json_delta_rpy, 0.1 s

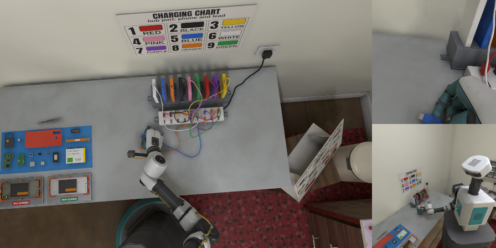R 420 -397 821, 42 22 -88, 51 -86 3, 1, tips 18 34 106, 18 58 108, 6 44 64, -10 41 57, -21 41 52. Base. Camera 165 -430 2091, 13 -11 -99, -70 -71 -1

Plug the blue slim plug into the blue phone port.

{"arm": {"position": {"x": -10.1, "y": -0.1, "z": 6.4}, "rotation": {"roll": 0.1, "pitch": 0.0, "yaw": 1.0}, "grip": 0.00, "thumb": {"thumb_x": -0.2, "thumb_y": -4.0, "thumb_z": 2.1}, "index": {"index_x": -1.0, "index_y": 3.0, "index_z": 2.1}, "little": {"little_x": -0.4, "little_y": 1.2, "little_z": -1.0}}}
